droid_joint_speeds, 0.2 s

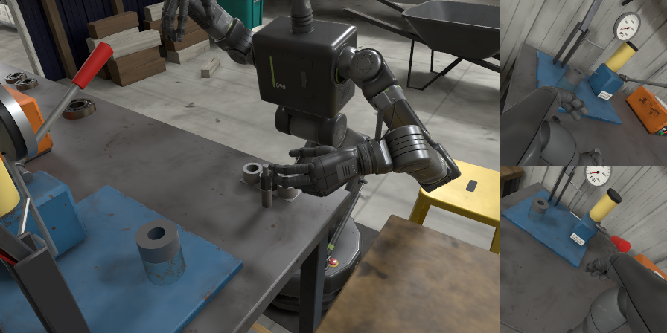R joints 150 24 -87 88 -77 99 -114, 433 -56 327, 0 0 -100, 100 0 0, 96, tips 15 -12 123, 21 106 124, 4 106 125, -13 107 122, -28 104 102. L joints 47 50 -3 95 102 -65 44, 555 269 145, 2 -97 -26, -100 -2 0, 56, tips 15 -11 124, 24 -82 125, 6 -83 125, -10 -40 66, -22 -39 60. Torso joints 186. Camera 1073 603 566, -64 -52 -57, -60 80 -5

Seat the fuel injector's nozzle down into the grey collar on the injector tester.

[0.00, 0.00, 0.00, 0.00, 0.00, 0.00, 0.00, 0.00, 0.000, 0.000, 0.000, 0.000, 0.000, 0.000, 0.000, 0.000, 0.000, 0.000, 0.000, 0.000, 0.000, 0.000, 0.000, -0.15, -0.07, 0.05, -0.06, 0.11, -0.06, -0.25, 0.42, 0.000, 0.000, 0.000, 0.000, 0.000, 0.000, 0.000, 0.000, 0.000, 0.000, 0.000, 0.000, 0.000, 0.000, 0.000, 0.000]
